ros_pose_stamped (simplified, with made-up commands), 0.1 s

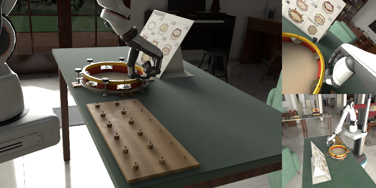R 640 112 55, 0 0 -100, 97 -25 0, 11, tips 24 43 155, 25 88 157, 9 62 105, -14 57 94, -30 55 85. Base. Camera -70 -664 426, 62 69 -38, 76 -65 6
pose: {position: {x: 0.6397, y: 0.1124, z: 0.0551}, orientation: {x: 0.792, y: 0.611, z: -0.002, w: 0.001}}
gripper: {position: 0.0106}
thumb: {thumb_x: 0.0241, thumb_y: 0.0432, thumb_z: 0.1550}
index: {index_x: 0.0250, index_y: 0.0885, index_z: 0.1575}
middle: {middle_x: 0.0085, middle_y: 0.0619, middle_z: 0.1053}
ring: {ring_x: -0.0140, ring_y: 0.0568, ring_z: 0.0935}
little: {little_x: -0.0301, little_y: 0.0554, little_z: 0.0845}
base: {forward: 0.0000, left: 0.0000, turn_left: 0.000}

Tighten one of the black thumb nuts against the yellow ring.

pose: {position: {x: 0.6400, y: 0.1124, z: 0.0550}, orientation: {x: 0.792, y: 0.611, z: -0.002, w: 0.001}}
gripper: {position: 0.0094}
thumb: {thumb_x: 0.0241, thumb_y: 0.0442, thumb_z: 0.1540}
index: {index_x: 0.0250, index_y: 0.0844, index_z: 0.1555}
middle: {middle_x: 0.0084, middle_y: 0.0622, middle_z: 0.1056}
ring: {ring_x: -0.0140, ring_y: 0.0567, ring_z: 0.0935}
little: {little_x: -0.0306, little_y: 0.0557, little_z: 0.0845}
